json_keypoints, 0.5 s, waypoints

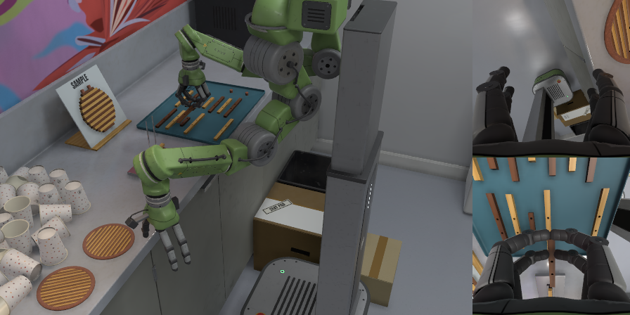R 492 -112 87, 0 -1 -100, -100 0 0, 0, tips 18 -8 130, 18 5 130, -18 11 131, -18 -11 131. L 251 517 43, 0 0 -100, 87 -50 0, 126, tips 18 74 147, 18 -74 147, -18 -74 147, -18 74 147. Base. Camera -308 1288 940, 34 -75 -56, -92 -40 -3
{"right": {"points": [492.1, -111.0, 207.4, 501.9, -111.9, 87.3, 481.9, -111.9, 87.4], "thumb": [18.4, -8.0, 130.0], "index": [18.4, 5.3, 129.9], "middle": [-18.4, 11.4, 131.0], "ring": [-18.4, -11.2, 131.0]}, "left": {"points": [251.4, 517.6, 162.7, 314.7, 481.0, 42.8, 188.0, 553.7, 42.7], "thumb": [18.4, 74.0, 146.6], "index": [18.4, -74.1, 146.5], "middle": [-18.4, -74.1, 146.5], "ring": [-18.4, 74.1, 146.5]}, "base": [0.0, 0.0, 0.000]}

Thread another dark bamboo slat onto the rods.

{"right": {"points": [539.7, -17.5, 283.6, 549.8, -18.0, 163.6, 529.3, -17.9, 163.7], "thumb": [18.4, -7.1, 129.4], "index": [18.4, 3.3, 128.4], "middle": [-18.4, 7.6, 129.4], "ring": [-18.4, -7.4, 129.2]}, "left": {"points": [251.2, 517.9, 162.5, 314.5, 481.4, 42.6, 187.8, 554.1, 42.5]}, "base": [-0.8, -0.3, 0.000]}
